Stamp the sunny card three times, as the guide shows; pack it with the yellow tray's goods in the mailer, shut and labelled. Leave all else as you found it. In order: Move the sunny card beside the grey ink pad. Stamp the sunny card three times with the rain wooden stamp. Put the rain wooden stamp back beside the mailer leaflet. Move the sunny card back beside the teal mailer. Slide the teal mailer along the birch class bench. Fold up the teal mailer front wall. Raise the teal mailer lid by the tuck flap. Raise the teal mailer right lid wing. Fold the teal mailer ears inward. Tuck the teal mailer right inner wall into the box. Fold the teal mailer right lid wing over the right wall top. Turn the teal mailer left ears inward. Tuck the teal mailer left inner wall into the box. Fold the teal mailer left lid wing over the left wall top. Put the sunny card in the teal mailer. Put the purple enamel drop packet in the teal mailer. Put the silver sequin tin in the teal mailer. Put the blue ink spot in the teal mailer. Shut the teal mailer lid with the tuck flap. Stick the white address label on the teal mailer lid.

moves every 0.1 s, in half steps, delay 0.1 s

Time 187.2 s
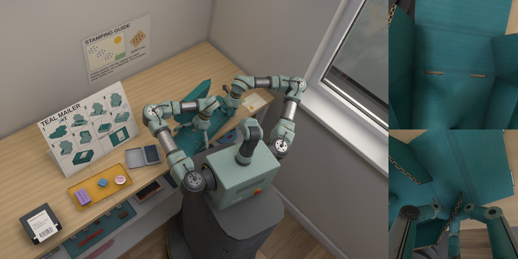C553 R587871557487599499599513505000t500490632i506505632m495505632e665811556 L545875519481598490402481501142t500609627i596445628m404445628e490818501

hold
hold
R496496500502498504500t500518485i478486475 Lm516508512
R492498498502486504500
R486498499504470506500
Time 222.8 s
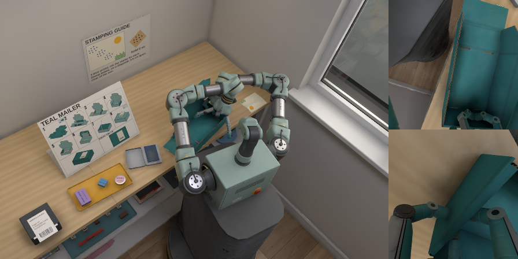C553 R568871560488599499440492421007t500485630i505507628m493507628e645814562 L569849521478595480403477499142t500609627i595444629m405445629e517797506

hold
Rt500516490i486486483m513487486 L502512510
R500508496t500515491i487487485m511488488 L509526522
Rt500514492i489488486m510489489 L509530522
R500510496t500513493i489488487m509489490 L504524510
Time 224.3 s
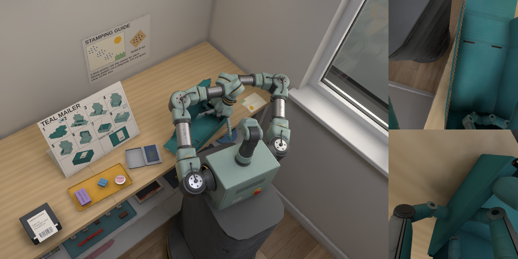C553 R568872560488599500440492421007t500485630i505507628m493507628e646814562 L570856524477595478403477501142t500609627i595444629m401444626e519801508

L494528492480500511500m508503506e524522511
Rt500512494m508493493 L494530492478500511500m509504507e524524511
Lm510504508e526516509
L494528492m511504508
Lm512504509
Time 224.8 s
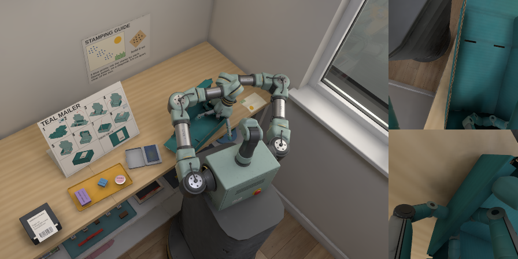C553 R568872560487599500440492421006t500485631i505507627m493507628e646814562 L570857524478595479402478500142t500609627i595444629m400443625e518804509

Lm512505509
Lm513505509
Lm513506509
Lm513506509
Rt500510496i494493495m506494495 L494528488
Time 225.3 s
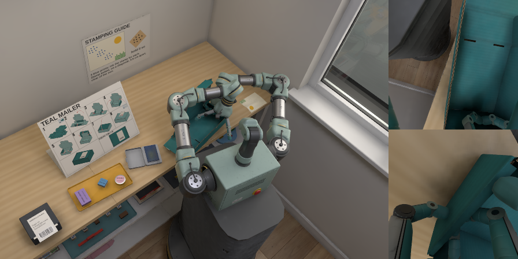C553 R568872560487599500440492421007t500485630i505507628m493507628e646814562 L570856524479596480402479500142t500609627i595444629m403444627e518805509

Rt500507498i498495498m502496498 L494528488473502517500m512506508e536514511
Rt500505499i501496500m499498500 Le536524513
Rt500503500i503498502m496499502 Lm512506508
Rt500502500i505498502m496500502 L494530488
Rt500501501i505499503m496500502
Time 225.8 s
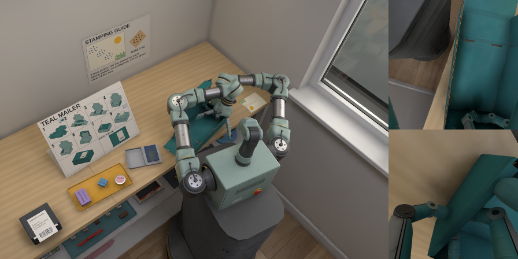C553 R568872560488599499440492421008t500485631i505507628m491507629e645814562 L570856524479596480402479500142t500609627i595444629m404444628e518807510

Rm497501502
Rt500500501i504500502
Rm497501501
R498502498i503500501
Lm512507508
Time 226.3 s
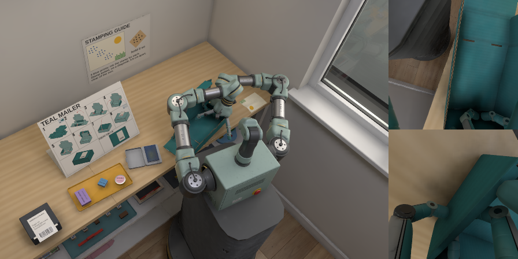C553 R568873560488599499440492421013t500484632i510507631m487508631e645815562 L570856524479596480402479500142t500609627i595444629m404444628e517807510

Ri502500501m499500501
hold
hold
L494524488477500515500
L496516490482500511500
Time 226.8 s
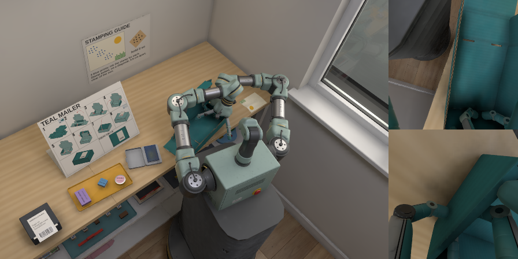C553 R568873560488599499440491421016t500484632i512508632m485508632e645815562 L570856524479596481402479500142t500609627i595444629m404445628e517807510

L496510492486500508500e516486499
L496502492490500506500e512478498
L496494492494500504500
L498488492498500502500m507504505
L498480494m501501501
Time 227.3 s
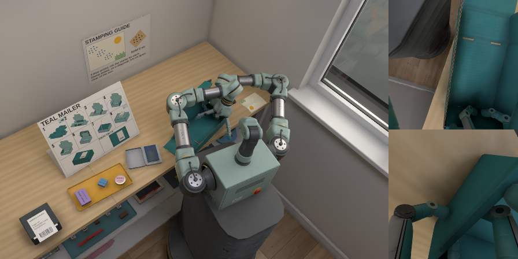C553 R568874560488599498440491421016t500484632i512508632m485509632e645815562 L570856524480596482402480500142t500609627i595444629m411448633e516805509

L498474494500498502500m492496495
L481476475502488504500m491495494
L458486451506476508500m493496495
L436496442510468510500m496498497
L426510449512464512500
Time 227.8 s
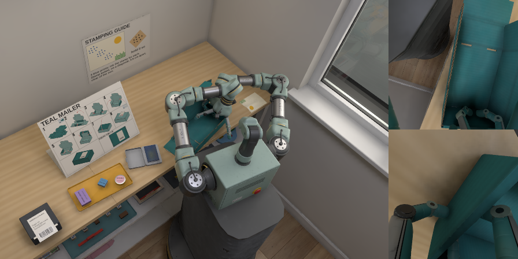C553 R568874560488599498440491421016t500484632i512508632m485509632e645815562 L566852520479596483403477491142t500609627i595444629m405445629e510803507

L431534470510468510500
L444562490508474508500
L464578499504484504500
L482578501
L494562498502498502500
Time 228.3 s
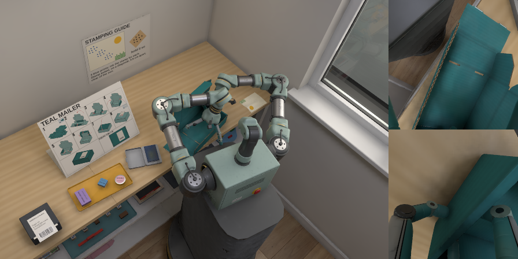C553 R568874560488599498440491421016t500484632i512508632m485509632e645815562 L553863515477596485408473471142t500609627i595444629m404445628e500813505

L500546496
L500530498
L500522496
L498518498498500500500
L498516496494500500500
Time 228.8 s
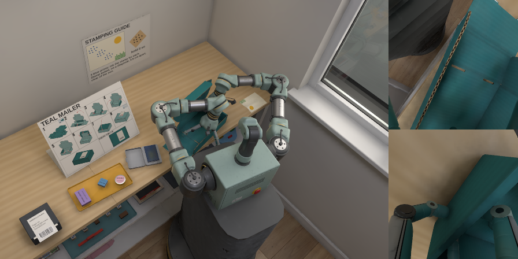C553 R568874560488599498440491421016t500484632i512508632m485509632e645815562 L553871515476596485409472470142t500609627i595444629m404445628e500818506

L498514496492500500500
L500512494492500500500
L500512494492500502500
L500516494490500502500
L498516494m503500502
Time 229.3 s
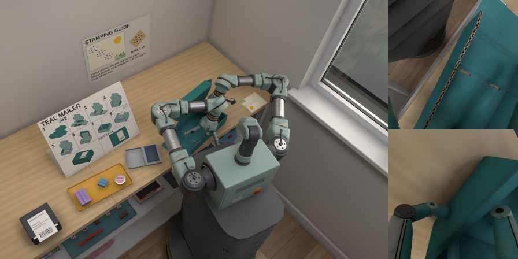C553 R568874560488599499440491421016t500484632i512508632m485509632e645815562 L553874515476595482409471471142t500609627i595444629m402445627e500821506

Lm505500503
Lm506499504
Lm506499504
Lm507499504
Lm507499504
